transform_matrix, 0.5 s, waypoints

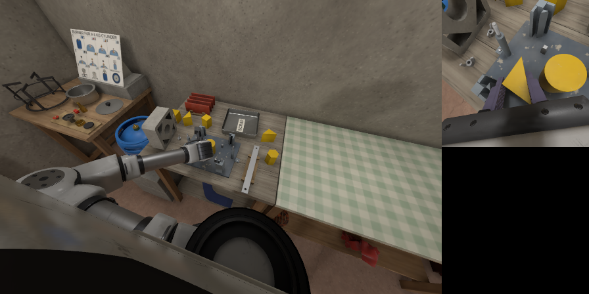R 622 282 846, 47 45 -76, 70 -72 0, 37. Base. Camera 241 24 1432, 59 20 -79, 32 -95 0
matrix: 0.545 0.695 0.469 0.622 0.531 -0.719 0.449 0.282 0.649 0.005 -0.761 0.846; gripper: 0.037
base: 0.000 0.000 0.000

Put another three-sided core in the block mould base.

matrix: 0.545 0.696 0.469 0.623 0.534 -0.718 0.445 0.282 0.646 0.008 -0.763 0.850; gripper: 0.052
